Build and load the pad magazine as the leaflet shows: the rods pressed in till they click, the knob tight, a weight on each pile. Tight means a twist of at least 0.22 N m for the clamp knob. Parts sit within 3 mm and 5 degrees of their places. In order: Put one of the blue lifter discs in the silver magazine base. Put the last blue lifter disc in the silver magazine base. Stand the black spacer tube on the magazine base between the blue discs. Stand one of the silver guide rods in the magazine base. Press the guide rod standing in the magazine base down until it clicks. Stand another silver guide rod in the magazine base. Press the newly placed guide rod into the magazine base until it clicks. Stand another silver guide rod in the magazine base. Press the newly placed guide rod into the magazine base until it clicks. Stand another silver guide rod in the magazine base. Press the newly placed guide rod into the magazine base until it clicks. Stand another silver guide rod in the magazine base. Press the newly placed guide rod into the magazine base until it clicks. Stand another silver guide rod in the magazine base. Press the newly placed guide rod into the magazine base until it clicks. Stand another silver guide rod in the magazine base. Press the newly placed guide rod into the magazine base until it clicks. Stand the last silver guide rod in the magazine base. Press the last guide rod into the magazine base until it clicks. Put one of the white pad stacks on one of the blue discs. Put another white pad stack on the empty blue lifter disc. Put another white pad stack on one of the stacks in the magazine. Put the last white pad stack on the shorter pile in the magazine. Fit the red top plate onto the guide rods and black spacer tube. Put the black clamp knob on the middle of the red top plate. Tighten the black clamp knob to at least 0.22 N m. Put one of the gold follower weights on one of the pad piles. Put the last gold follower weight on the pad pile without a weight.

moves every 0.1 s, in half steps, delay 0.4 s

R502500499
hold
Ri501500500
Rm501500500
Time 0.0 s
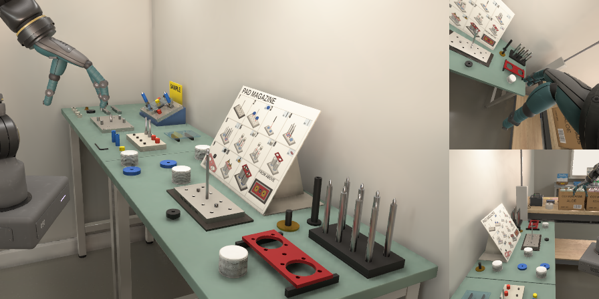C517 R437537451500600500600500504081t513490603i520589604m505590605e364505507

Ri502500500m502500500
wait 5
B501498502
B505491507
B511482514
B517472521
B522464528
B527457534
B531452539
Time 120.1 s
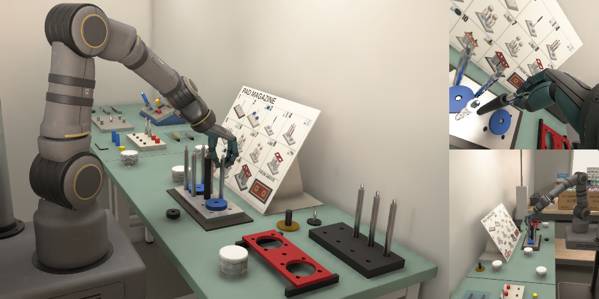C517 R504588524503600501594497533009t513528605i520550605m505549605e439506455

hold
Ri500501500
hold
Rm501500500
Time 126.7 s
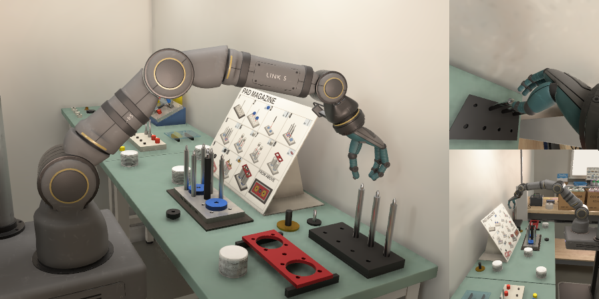C517 R580577479500600500600500508024t513521605i520557605m506558605e477525460

R498498501
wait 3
R499514498
R499528498502500499500
R499542498
R500548500
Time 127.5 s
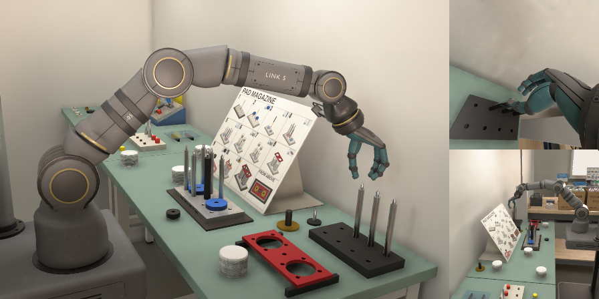C517 R580577479500600500600500508024t513521605i520557605m506558605e477524460

R500548500
R500544500
R500530500
hold
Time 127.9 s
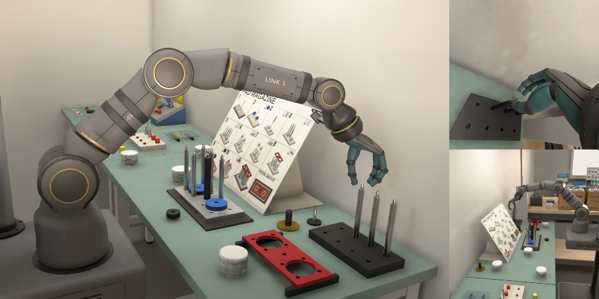C517 R580582479500600500600500508024t513521605i520557605m506558605e477524460

hold
hold
hold
Rt500506500i500495500m500495500
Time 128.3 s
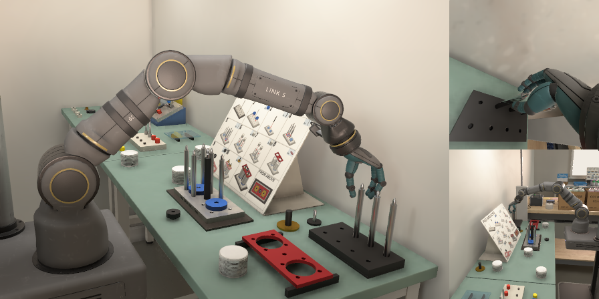C517 R580588479500600500600500508024t513521605i520557605m506558605e478525461

hold
Rt500506500i500494500m500495500
Rt500505500i500494500m500495500
Rt500505500i500494500m500495500
Rt500505500i500494500m500495500
Rt500500499i500495500m500494500
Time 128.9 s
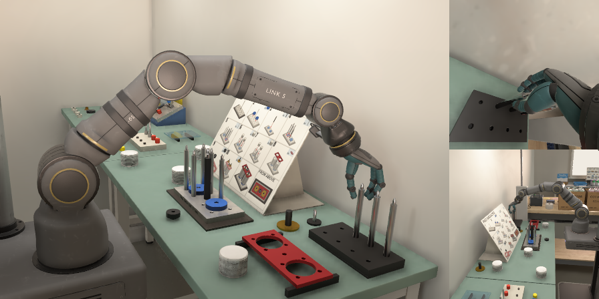C517 R580589479500600500600500508017t513525605i520554606m506554605e478526461

Rt500504499i499498499m500499499
Rt500508497i499497498m499498498
hold
Rm500497499
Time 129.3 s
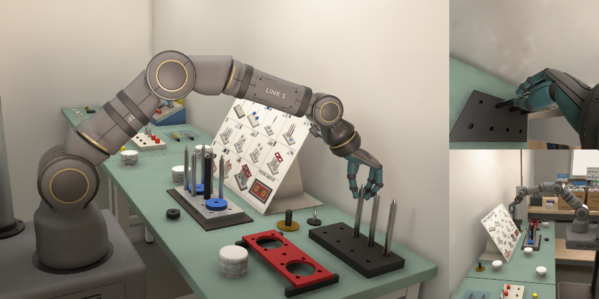C517 R580589479500600500600500508008t513529605i521549606m506549606e478526461

Ri499496499
hold
hold
R500488500
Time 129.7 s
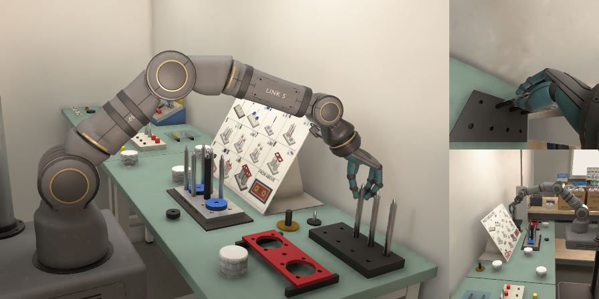C517 R580589479500600500600500508006t513530604i520548605m505549605e478526461

R500474500
R500452500
R496440500
R470436512
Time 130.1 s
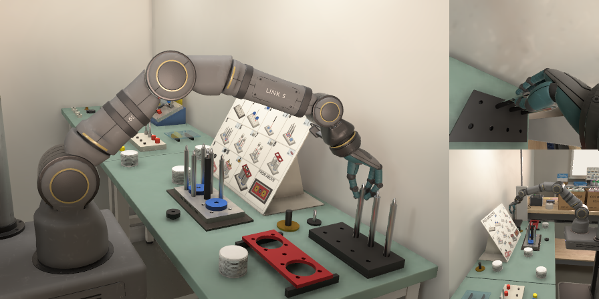C517 R580589479500600500600500508006t513530604i520548606m506549606e478526461

R441440525
R409458542
R389478551
R378492557500500500500t502507499m499496498
